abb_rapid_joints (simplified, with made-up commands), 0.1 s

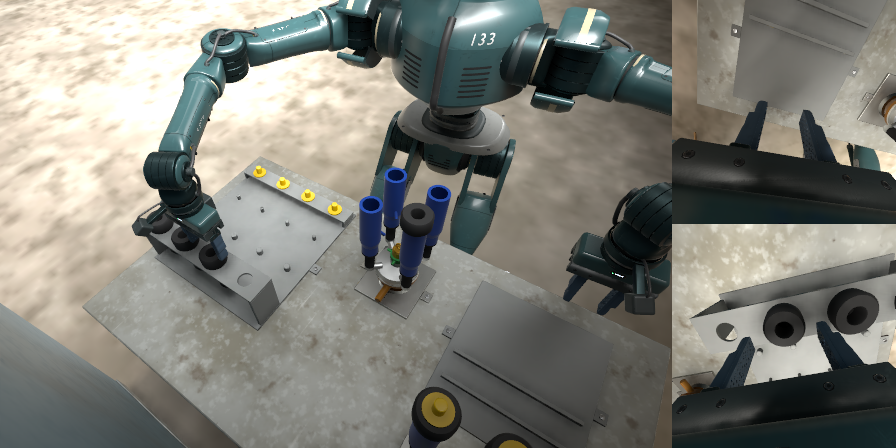R joints 93 38 -104 61 -82 82 -153, 588 -310 896, -1 0 -100, -9 -100 0, 75. L joints 101 74 -99 108 -87 90 -147, 416 367 950, 1 0 -100, -4 -100 0, 40. Torso joints 363. Base. Camera 868 186 1537, -54 -34 -77, -48 88 -5
T_ROB_R: MoveAbsJ [93.2,37.6,-103.6,60.6,-81.9,81.8,-152.7], v10, fine, tool0;
T_ROB_R: g_MoveTo 75.2;
T_ROB_L: MoveAbsJ [100.6,73.6,-98.8,108.4,-87.1,89.8,-147.4], v10, fine, tool0;
T_ROB_L: g_MoveTo 39.9;
Set_torso [363.0];
Set_base [0.0,0.0,0.0];

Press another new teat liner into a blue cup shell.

T_ROB_R: MoveAbsJ [93.2,37.5,-103.6,60.5,-82.0,81.7,-152.6], v10, fine, tool0;
Set_base [-0.1,0.0,0.0];
